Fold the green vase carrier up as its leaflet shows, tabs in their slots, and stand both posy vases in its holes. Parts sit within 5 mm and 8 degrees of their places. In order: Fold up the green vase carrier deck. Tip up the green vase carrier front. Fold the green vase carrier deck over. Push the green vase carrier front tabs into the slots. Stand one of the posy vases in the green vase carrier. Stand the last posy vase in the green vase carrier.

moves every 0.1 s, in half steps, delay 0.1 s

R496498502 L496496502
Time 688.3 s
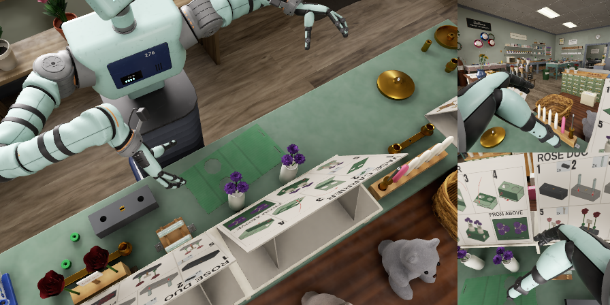C561 R462694353563567539520534408081t513490603i518589604m503590605e360683349 L558674432529558424406534489081t513510603i518411604m503411605e538699522

R496490502e496490502 L496490502
R496474502e494464508 L496476504e500480502
R496458504498500498500e492446512 L494458506498500498500e502464502
R496448504e492440516 L494446504e500454500
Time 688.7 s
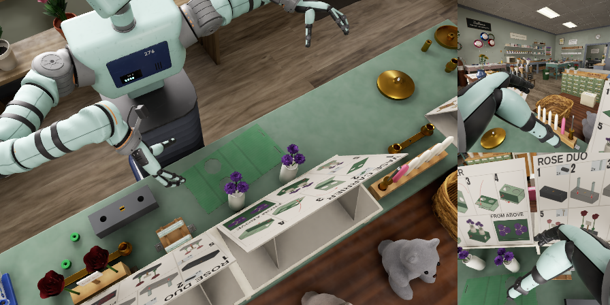C561 R462690353563567539520534408081t513490603i518589604m503590605e359679350 L558670432529558424406534489081t513510603i518411604m503411605e538697522

R496456504e496450512 L496456502e500454500
R496462500e496456510 L496462500e500458502
R498462498e496450512 L498460498e500454504
R498462498e496450512 L500460498e498452504
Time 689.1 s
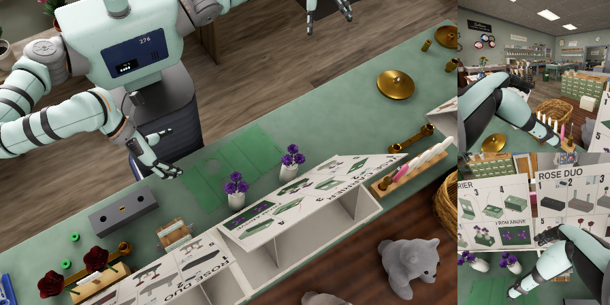C561 R462680354564567538521533408081t513490603i518589604m503590605e357667353 L557660432530557423407534489081t513510603i518411604m503411605e538688523

R498470498e498456510 L498468500e500462502
R498484498502500502500e498470506 L498482500502500500500e500478500
Re500488502
R498498500500500500500
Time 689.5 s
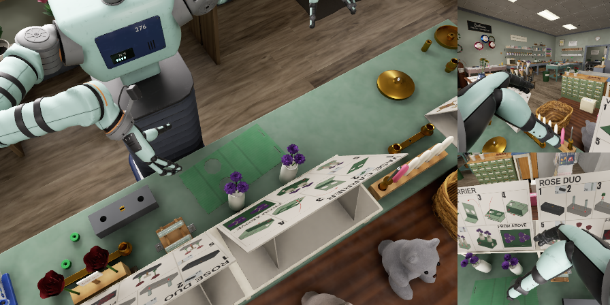C561 R462676354563567539520534408081t513490603i518589604m503590605e357657356 L558655432530558424407534489081t513510603i518411604m503411605e538679523

R498496500
L496496500
hold
L494496500500502500500
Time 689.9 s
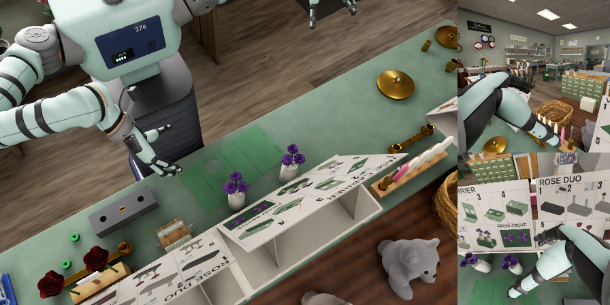C561 R462676353563567539520534408081t513490603i518589604m503590605e357657356 L558656432530558424407534489081t513510603i518411604m503411605e538679523

L492502492502504502500e506502492
L488510478504510504500e510500484
L479518462506518506500e512500480
L469528449510524508500e515500474
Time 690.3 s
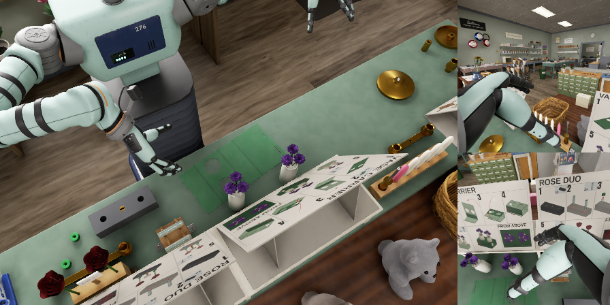C561 R462676354563567539520534408081t513490603i518589604m503590605e357657356 L556658428524560424405532496081t513510603i518411604m503411605e539680522

Re502500500 L459534437514532508500e517500464
Re498498500 L449538431516538508500e519498458
Re502498500 L441540429516540510500e519496454
Re498500500 L433542427518544510500e519490452
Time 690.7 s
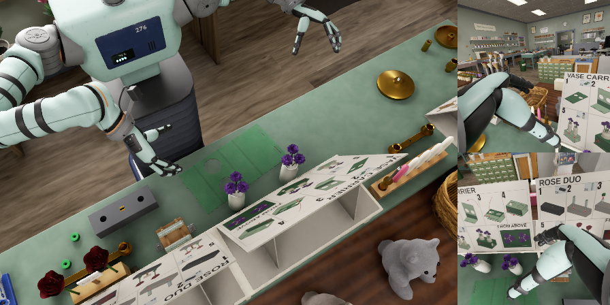C561 R462676353563567539520534408081t513490603i518589604m503590605e357657356 L546667414502570428406525522081t513510603i518411604m503410605e542679514

L427542431518546508500e519484452
L425540438518544506500e517484450
L427536445516544506500e511476452
Re500500500 L433534455516542506500e509476458
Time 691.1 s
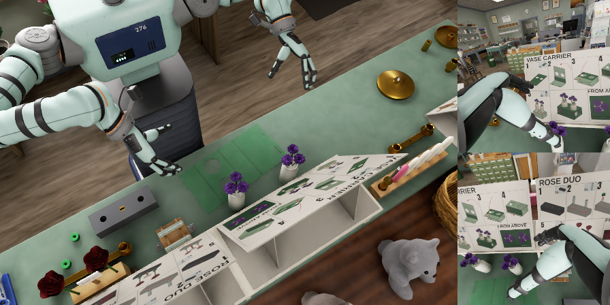C561 R462676353563567539520534408081t513490603i518589604m503590605e357657356 L529678399477579443417515554081t513510603i518411604m503410605e546675503

L439530465514536504500e507476462
L445526473512532504500e503468470
L456520481512528504500e502466478
L466516487510522504500e500472478
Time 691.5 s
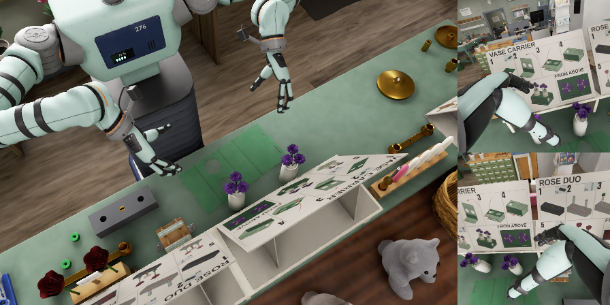C561 R462676353563567539520534408081t513490603i518589604m503590605e357656356 L516685393462584460434506575081t513510603i518411604m503410605e547668495

L474510491506518504500e500478488
L480508494504514502500e498478490
L486504498504508502500e498482490
L492502500502506502500e500494496
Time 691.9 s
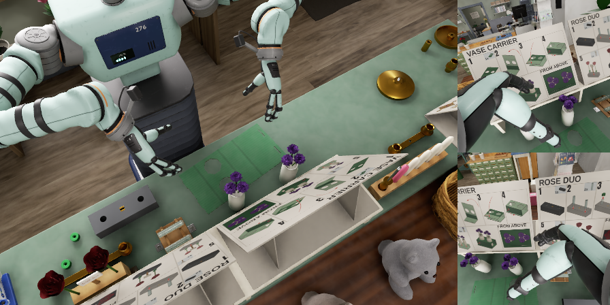C561 R462676353563567539520534408081t513490603i518589604m503590605e357657356 L511688391457585470444501583081t513510603i518411604m503410605e546662492

L496500500e500498498
hold
hold
hold
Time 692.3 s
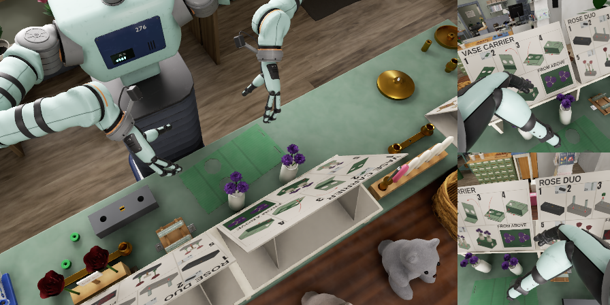C561 R462676353563567539520534408081t513490603i518589604m503590605e357657356 L511689391455585471445500584081t513510603i518411604m503410605e546661492

hold
L496496502
L494494504
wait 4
R498496506506500498500
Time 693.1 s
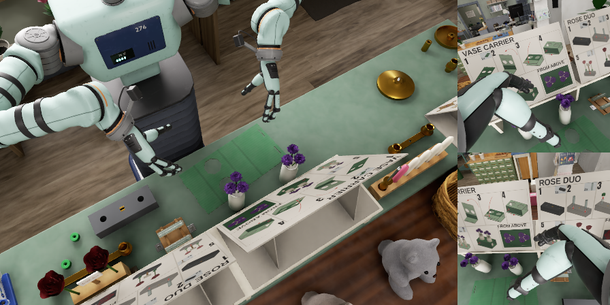C561 R462676353563567539520534408081t513490603i518589604m503590605e357657356 L510688391455585471445500584081t513510603i518411604m503410605e546660492

R500496514514500494500
R500496522522502492500e496504500
R501492528530502489500e494498502
R503486534538502487500e492504500
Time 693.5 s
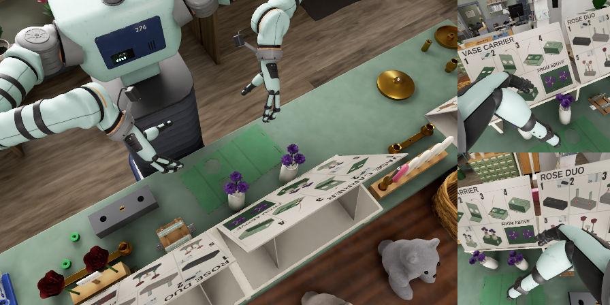C561 R462675356566561545521542412081t513490603i518589604m503590605e356658356 L510689391455585471445500584081t513510603i518411604m503410605e546661492

R503482538548504485500e490514498
R503476542558506485500e490514498
R501468542566510483500e488514498 Le500498498
R501456538574512482500e484514500 Le500498500
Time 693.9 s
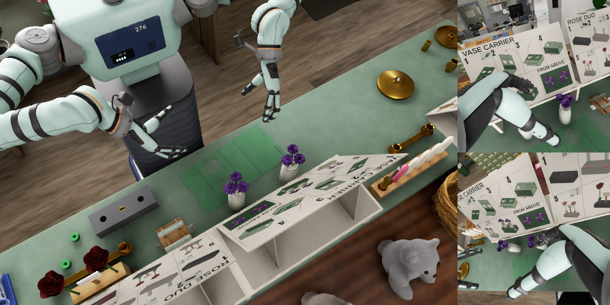C561 R464671365573534559525568431081t513490603i518589604m503590605e354659356 L510688391455585471445500584081t513510603i518411604m503410605e546660492

R499450532584512482500e486518498
R498438522592516482500e482516500 Le502506496
R494434510600518484500e482518500
R492430494608520488500e480522500
